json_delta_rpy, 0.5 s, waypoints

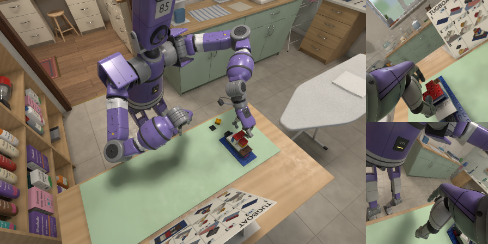R 331 -59 1002, 0 0 -100, -47 88 0, 53, tips 15 0 124, 15 94 126, 7 43 74, -10 40 66. L 562 105 1005, 1 0 -100, -98 22 -1, 26, tips 17 -19 106, 16 -77 108, 6 -43 74, -10 -40 66. Base. Camera 733 -429 1729, -45 42 -79, 71 71 -3

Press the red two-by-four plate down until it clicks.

{"right": {"position": {"x": 0.1, "y": 0.0, "z": -0.2}, "grip": 0.56, "thumb": {"thumb_x": 0.0, "thumb_y": -0.1, "thumb_z": 0.0}, "index": {"index_x": 0.0, "index_y": 0.7, "index_z": 0.0}, "middle": {"middle_x": 0.0, "middle_y": 0.0, "middle_z": 0.1}, "ring": {"ring_x": 0.0, "ring_y": 0.0, "ring_z": -0.7}}, "left": {"position": {"x": 0.1, "y": 0.2, "z": 7.0}, "rotation": {"roll": 0.0, "pitch": 0.2, "yaw": 0.0}, "grip": 0.26, "thumb": {"thumb_x": 3.9, "thumb_y": -2.0, "thumb_z": 2.0}, "index": {"index_x": -0.4, "index_y": -1.1, "index_z": 1.5}, "middle": {"middle_x": 0.0, "middle_y": 0.0, "middle_z": 0.1}, "ring": {"ring_x": 0.0, "ring_y": 0.0, "ring_z": 0.1}}}
